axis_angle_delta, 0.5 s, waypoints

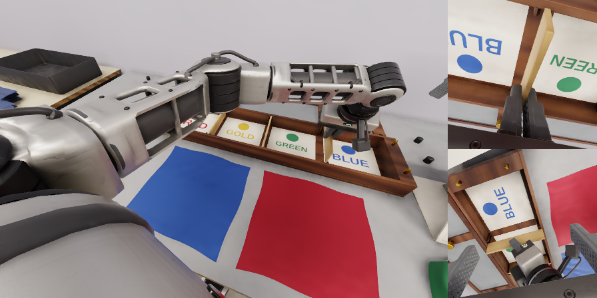R 576 -136 242, -4 26 -97, -98 -18 0, 110. L 594 15 84, 41 11 -91, -25 97 1, 4. Base. Head 35 46. Camera 106 46 420, 57 40 -72, 57 -82 0

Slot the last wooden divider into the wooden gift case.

right position: 0.0 0.0 0.0
left position: 0.3 0.1 -0.1; rotation: -0.67 -0.32 0.67 0.8; gripper: 0.0
base: 0.0 0.0 0.0
head: -0.1 0.0
